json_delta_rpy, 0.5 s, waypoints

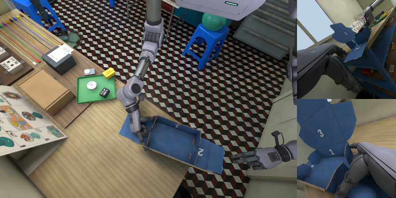R 440 -57 826, 1 86 -51, 100 -5 -5, 96, tips 13 -31 114, 29 131 110, 5 40 64, -11 38 58, -26 33 54. L 421 364 821, 26 -46 -85, -41 74 -53, 96, tips 15 12 123, 26 -105 124, 5 -106 125, -11 -40 66, -27 -38 59. Base. Camera 613 -64 1506, -44 -8 -89, -30 95 6

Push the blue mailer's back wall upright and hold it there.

{"right": {"position": {"x": -1.4, "y": 2.8, "z": -2.3}, "rotation": {"roll": 0.3, "pitch": 0.2, "yaw": -0.1}, "thumb": {"thumb_x": 0.2, "thumb_y": 4.5, "thumb_z": 2.8}, "index": {"index_x": 0.5, "index_y": 0.6, "index_z": -1.0}, "middle": {"middle_x": 0.0, "middle_y": -0.4, "middle_z": 0.4}, "ring": {"ring_x": 0.0, "ring_y": 0.0, "ring_z": -0.1}, "little": {"little_x": -1.9, "little_y": 7.2, "little_z": 3.3}}, "left": {"position": {"x": -0.8, "y": 0.8, "z": 0.0}, "thumb": {"thumb_x": -0.1, "thumb_y": -0.1, "thumb_z": 0.0}, "index": {"index_x": -0.1, "index_y": 0.5, "index_z": 0.3}, "middle": {"middle_x": 0.0, "middle_y": -0.2, "middle_z": 0.0}, "ring": {"ring_x": 0.1, "ring_y": 0.4, "ring_z": -0.7}, "little": {"little_x": 0.2, "little_y": -0.1, "little_z": 0.0}}, "base": {"forward": 0.0, "left": 0.1, "turn_left": 0.0}}
